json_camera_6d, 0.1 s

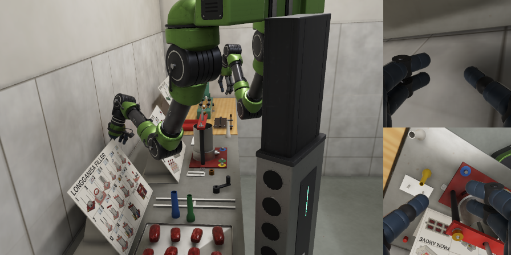R 190 -207 1747, 5 93 35, 47 29 -83, 39, tips 0 -29 145, 12 28 147, -12 28 147. L -347 82 1482, -10 65 76, -46 64 -61, 36, tips 0 27 145, 12 -26 147, -12 -26 147. Base. Camera 1567, -5 -93 -36
{"right": {"position": [0.190, -0.207, 1.747], "rotation": [0.879, -0.213, 0.427, 0.474, 0.287, -0.832], "gripper": 0.039, "thumb": [0.000, -0.029, 0.145], "index": [0.012, 0.028, 0.147], "middle": [-0.012, 0.028, 0.147]}, "left": {"position": [-0.347, 0.082, 1.482], "rotation": [0.883, 0.410, -0.230, -0.459, 0.644, -0.612], "gripper": 0.036, "thumb": [0.000, 0.027, 0.145], "index": [0.012, -0.026, 0.147], "middle": [-0.012, -0.026, 0.147]}, "base": [0.000, 0.000, 0.000]}

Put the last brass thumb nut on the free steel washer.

{"right": {"position": [0.190, -0.207, 1.747], "rotation": [0.879, -0.212, 0.428, 0.474, 0.286, -0.833], "gripper": 0.039, "thumb": [0.000, -0.029, 0.145], "index": [0.012, 0.028, 0.147], "middle": [-0.012, 0.028, 0.147]}, "left": {"position": [-0.340, 0.135, 1.493], "rotation": [0.941, 0.292, -0.169, -0.311, 0.557, -0.770], "gripper": 0.036, "thumb": [0.000, 0.027, 0.146], "index": [0.012, -0.026, 0.147], "middle": [-0.012, -0.026, 0.147]}, "base": [0.000, 0.000, 0.000]}
